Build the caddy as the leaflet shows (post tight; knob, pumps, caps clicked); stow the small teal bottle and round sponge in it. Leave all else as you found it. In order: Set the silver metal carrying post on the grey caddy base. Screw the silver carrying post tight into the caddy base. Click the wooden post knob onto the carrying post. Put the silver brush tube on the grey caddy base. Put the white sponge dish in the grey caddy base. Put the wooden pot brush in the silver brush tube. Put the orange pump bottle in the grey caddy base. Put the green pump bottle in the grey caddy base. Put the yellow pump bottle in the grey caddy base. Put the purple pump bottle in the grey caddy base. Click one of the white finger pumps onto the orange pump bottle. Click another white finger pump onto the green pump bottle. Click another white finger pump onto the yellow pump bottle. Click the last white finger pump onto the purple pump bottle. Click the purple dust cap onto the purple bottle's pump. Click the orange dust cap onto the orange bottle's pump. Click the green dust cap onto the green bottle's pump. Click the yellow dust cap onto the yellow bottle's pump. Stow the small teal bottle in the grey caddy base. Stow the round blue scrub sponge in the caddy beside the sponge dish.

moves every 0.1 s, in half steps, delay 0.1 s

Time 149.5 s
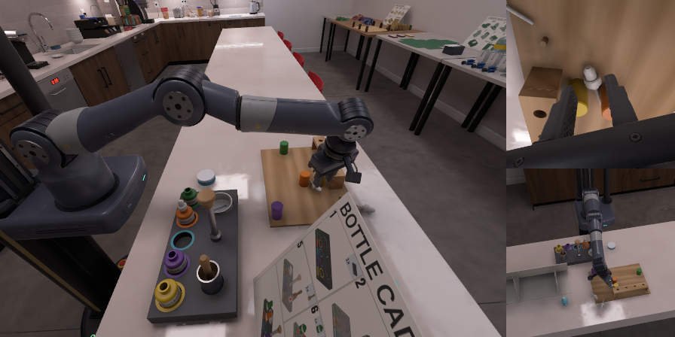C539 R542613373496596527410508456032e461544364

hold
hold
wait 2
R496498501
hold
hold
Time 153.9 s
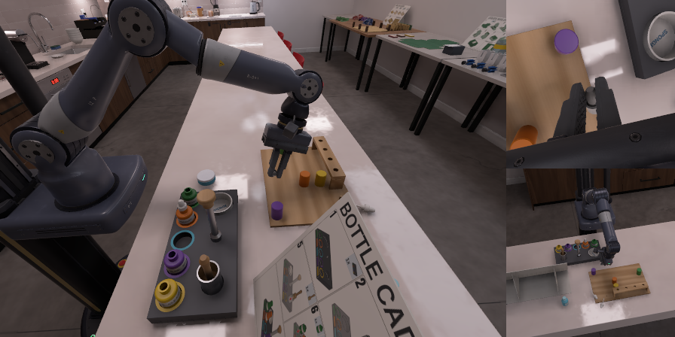C539 R505600368470592474405468498013e446513377

R430480492465514506500
R430480492464514504500
R430480492464512504500
R428480493464512502500
R428480495464512500500
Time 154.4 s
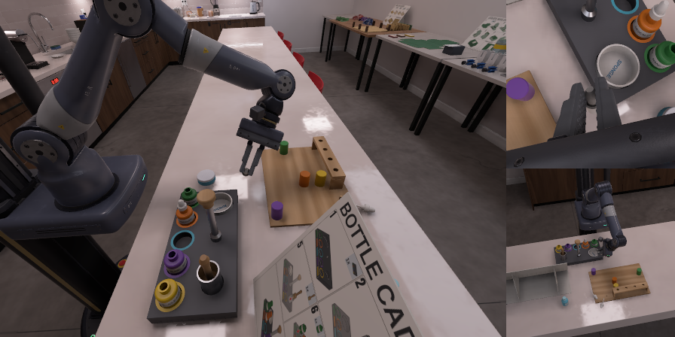C539 R486596366461577449408467521013e439506383

R432480494464510500500
R432480494464510500500
R430480494462510501500
R430478494461508499500
R430478494463506497500
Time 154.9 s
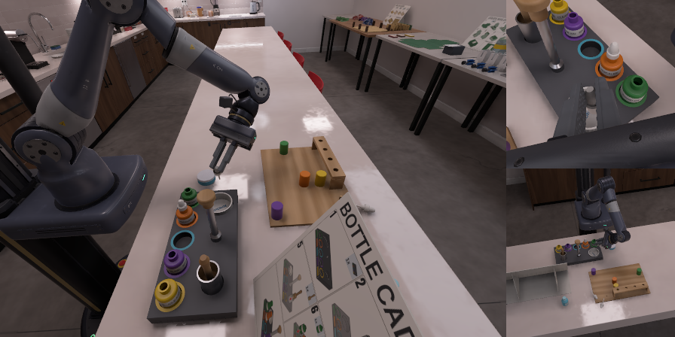C539 R468591364455555430411478540013e434502388

R432480494463504497500
R434484496463504497500
R442498496469504497500
R455514496475502498500
R475514496486502499500
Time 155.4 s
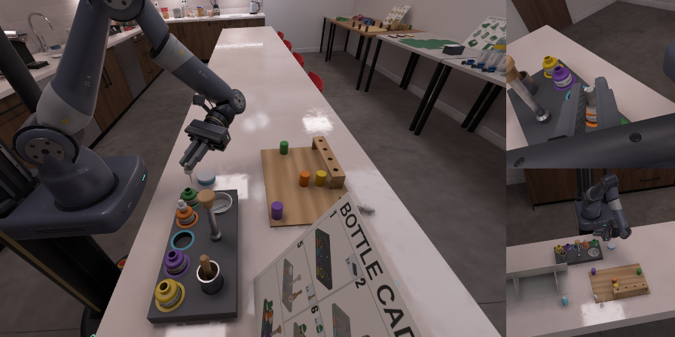C539 R450587363453531417412496548013e431501394

hold
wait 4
R500500498
hold
hold
R499504496
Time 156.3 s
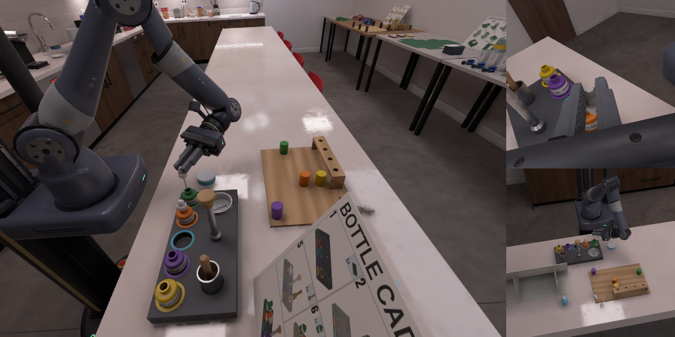C539 R447589363453526416413500549013e433503396

R499510496
R499520496
R498530498
R498534498
R498530498
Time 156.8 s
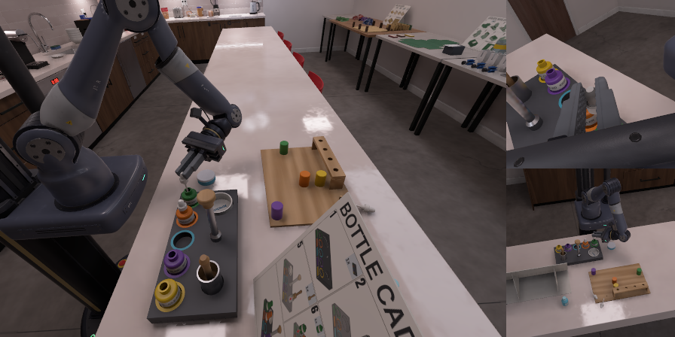C539 R447594363453525416413500549013e435506396

R498524498
R498518498
hold
hold
hold
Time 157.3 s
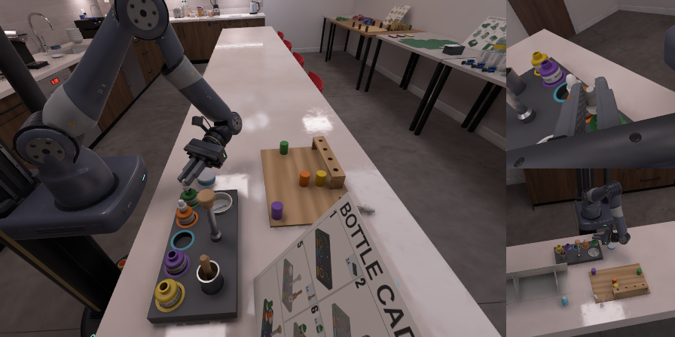C539 R447599363453526416413500549013e438510398

hold
R498500502
R497502507
R497506507
R498508500
R500508498
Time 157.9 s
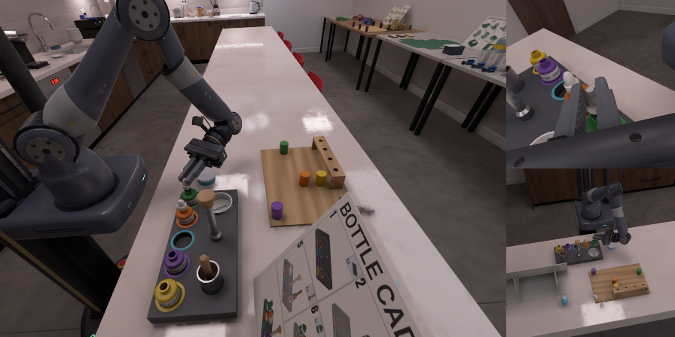C539 R447600364453525416413500549013e439511399

R500508498
R498508498
R498508498
R498510498
R498512498
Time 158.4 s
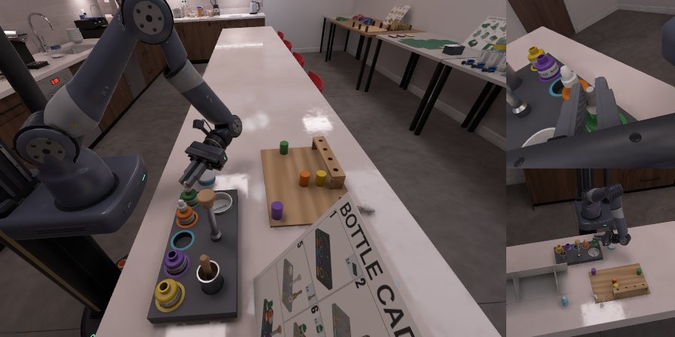C539 R447603364453525416413500549013e440513399

R498514498
R500516498
R500514498
hold
R500506498506500497500
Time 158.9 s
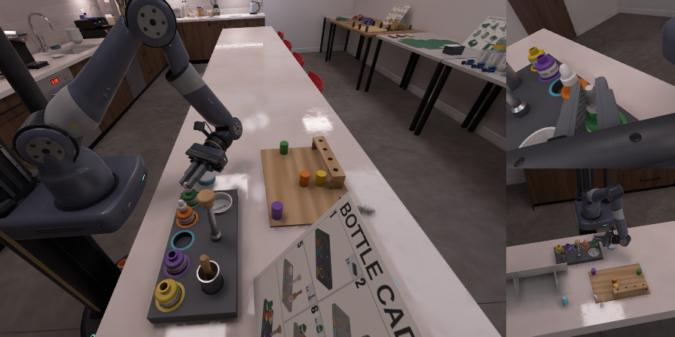C539 R447604364453523415413500549013e441514400

R500500498
R500494498
R500488498
R498490498
hold
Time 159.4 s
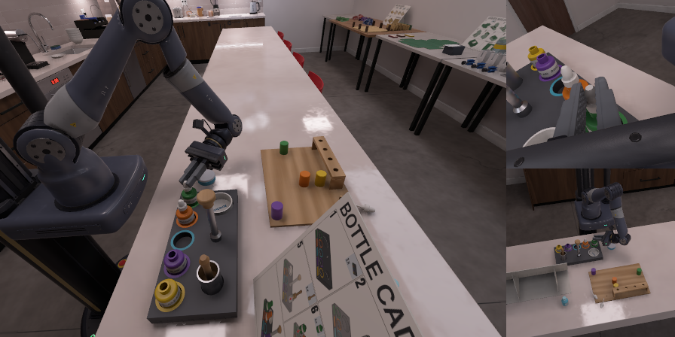C539 R447602364453526416413500549013e440512399

R498498498
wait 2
R500506498
R500512498
hold
R498502498500500500511
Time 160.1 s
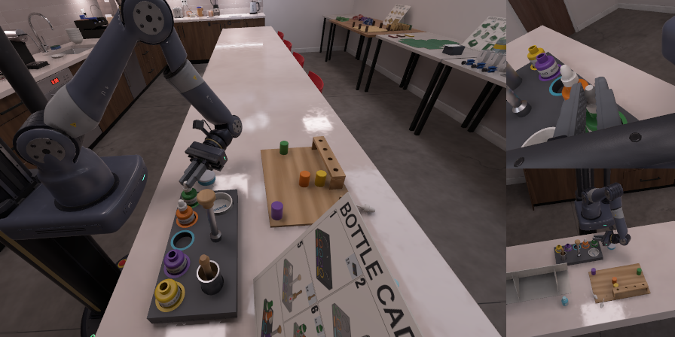C539 R447603364453526416413500549013e440513399

hold
hold
hold
R500496502
R506478513
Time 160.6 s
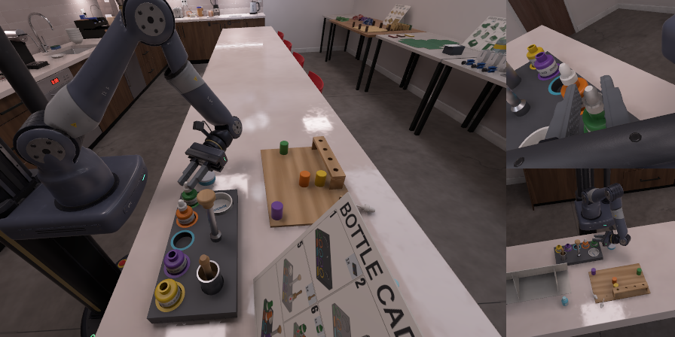C539 R447604364453526416413500549024e440513399

R516462522502500498500
R537462512508500488500
R554474496515500479517
R568492484518500474500
R574510481521500472500
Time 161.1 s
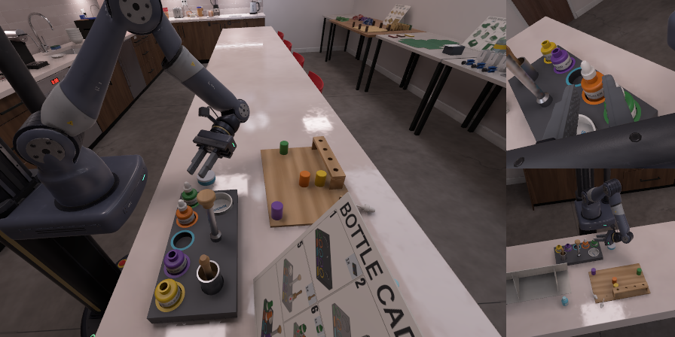C539 R457596366456537418413506549032e436507397

R576516480523500469500
R576516482523500469500
R576516482523502469500
R576518482525504469500
R578516482525504471500
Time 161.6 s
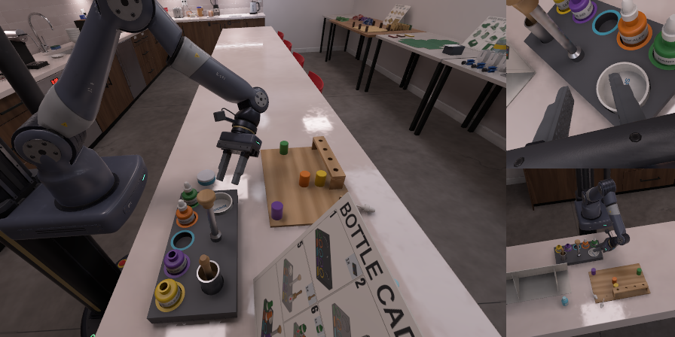C539 R478600361469564429418519553041e437505389

R576514484525504471500
R577516486525504471500
R578514484525506471500
R578514484528506473500
R576514484528506475500
